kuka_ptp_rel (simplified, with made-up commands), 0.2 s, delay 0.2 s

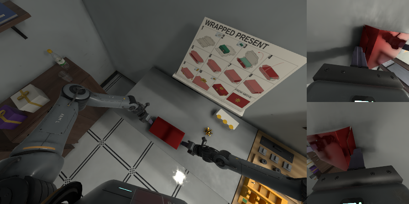R joints 52 59 -121 106 -3 -11 -47, 282 -204 31, 18 50 -85, -28 -80 -53, 0. L joints 66 28 -122 81 -27 12 -57, 381 75 31, -18 -50 -85, -29 -80 53, 0. Torso joints 583. Base. Camera 216 14 891, 37 9 -92, 24 -97 0

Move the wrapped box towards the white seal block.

R: PTP_REL {A1 -2.09, A2 1.69, A3 0.29, A4 -1.76, A5 5.14, A6 7.59, A7 -2.35}
R: GRIP(16.0)
L: PTP_REL {A1 -1.43, A2 1.61, A3 1.11, A4 -2.29, A5 2.29, A6 7.13, A7 -2.20}
L: GRIP(16.0)
